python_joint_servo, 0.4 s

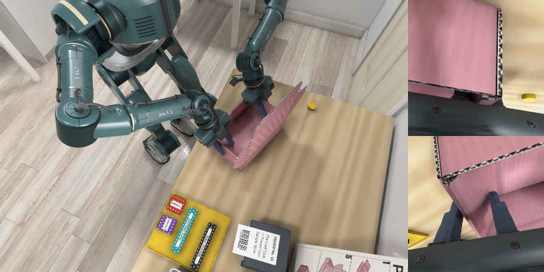R joints 99 36 -119 113 58 -55 94, 493 -115 60, 46 11 -88, 2 99 14, 36. L joints 70 33 -91 108 42 -77 79, 498 99 23, 49 0 -87, 2 100 1, 9. Torso joints 298. Base. Camera 723 -426 865, -34 32 -88, 74 67 -4
right.servo_j([1.736, 0.628, -2.071, 1.967, 1.013, -0.968, 1.632])
right.gripper.move(0.036)
left.servo_j([1.226, 0.584, -1.587, 1.880, 0.726, -1.350, 1.378])
left.gripper.move(0.009)
torso.move(0.298)
base.move(0.000, 0.000, 0.000)

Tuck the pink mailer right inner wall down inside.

right.servo_j([1.708, 0.521, -2.134, 1.945, 0.895, -1.070, 1.729])
right.gripper.move(0.022)
left.servo_j([1.213, 0.582, -1.596, 1.869, 0.710, -1.333, 1.383])
left.gripper.move(0.007)
